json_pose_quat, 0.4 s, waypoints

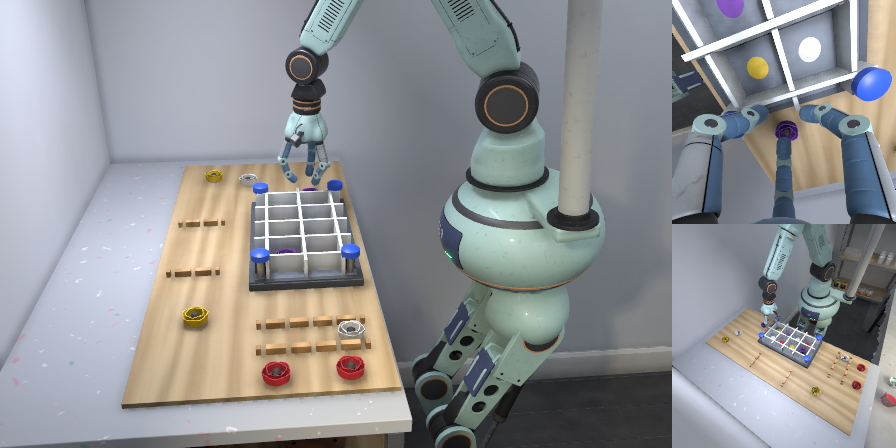R 370 -152 96, 3 -2 -100, 66 -75 4, 39, tips 0 -28 147, 24 14 147, -24 14 147. Base. Camera 453 1255 685, -9 -89 -45, -99 11 0
{"arm": {"position": [0.370, -0.152, 0.096], "rotation": [0.015, 0.934, 0.356, 0.010], "gripper": 0.039, "thumb": [0.000, -0.028, 0.147], "index": [0.024, 0.014, 0.147], "middle": [-0.024, 0.014, 0.147]}, "base": [0.000, 0.000, 0.000]}

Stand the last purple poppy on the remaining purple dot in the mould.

{"arm": {"position": [0.357, -0.218, 0.067], "rotation": [0.002, 0.936, 0.351, 0.001], "middle": [-0.024, 0.014, 0.146]}}
